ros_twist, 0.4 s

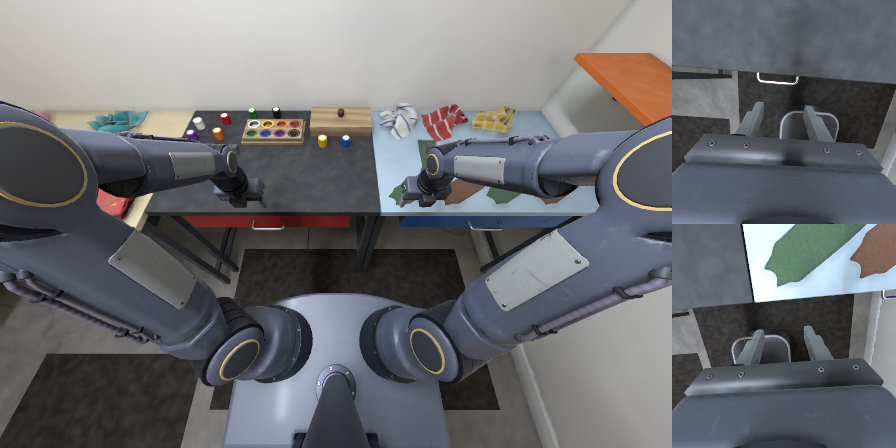R 429 -232 929, 21 0 -98, 0 -100 0, 57. L 426 249 929, 21 0 -98, -1 -100 0, 58. Base. Head 0 60. Camera 39 0 1482, 50 0 -87, 0 -100 0

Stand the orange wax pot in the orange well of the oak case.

right_twist: {linear: {x: 0.000, y: 0.002, z: 0.089}, angular: {x: 0.00, y: 0.00, z: 0.00}}
right_gripper: {position: 0.057}
left_twist: {linear: {x: 0.001, y: 0.000, z: 0.091}, angular: {x: 0.00, y: 0.00, z: 0.00}}
left_gripper: {position: 0.058}
cmd_vel: {linear: {x: 0.000, y: 0.000}, angular: {z: 0.000}}
head: {pan: 0.00, tilt: 0.00}
